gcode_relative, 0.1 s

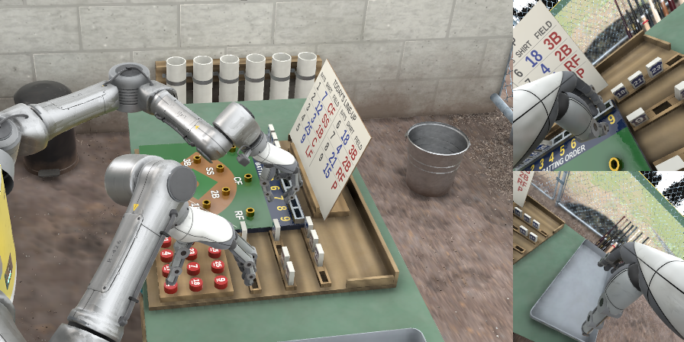R 494 -302 1189, 0 0 -100, 100 0 0, 104, tips 9 -10 133, 25 112 135, 7 113 135, -11 113 131. L 734 196 952, 1 1 -100, -100 1 -1, 22, tips 15 -32 134, 25 -69 135, 6 -70 135, -11 -44 71. Base. Camera 363 -1216 2039, 18 80 -57, 98 -18 5

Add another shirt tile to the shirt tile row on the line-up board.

T1 G91 G1 X-0.2 Y-0.4 Z0.0
T2 G91 G1 X-3.7 Y-12.2 Z-0.4 A-0.4 B0.2 C0.5 S21.7
